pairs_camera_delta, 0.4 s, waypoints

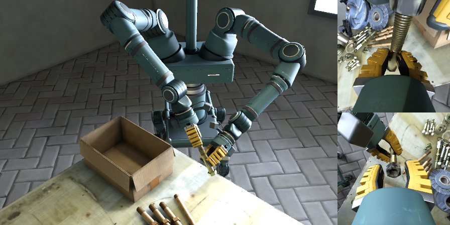R 101 99 1146, 42 88 23, -6 28 -96, 46. L 142 176 1169, -66 70 -27, -41 -5 91, 16. Camera 933, -3 -82 -57

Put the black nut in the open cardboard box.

R: position x=+0 y=+0 z=+0 rotation rx=-0.1 ry=-0.1 rz=+0.0 grip=-25 | L: position x=+0 y=-1 z=+0 rotation rx=+0.0 ry=-0.1 rz=+0.1 grip=-9
